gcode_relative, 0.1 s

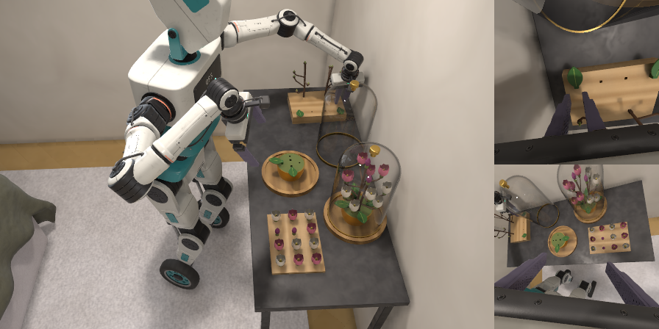R 385 -191 446, 21 37 -90, 18 -92 -34, 128. L 526 499 88, -11 22 -97, -90 -44 0, 25. Base. Camera 677 -1008 1336, -24 61 -75, 93 36 -1

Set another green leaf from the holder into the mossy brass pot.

T2 G91 G1 X0.1 Y-0.3 Z-0.1
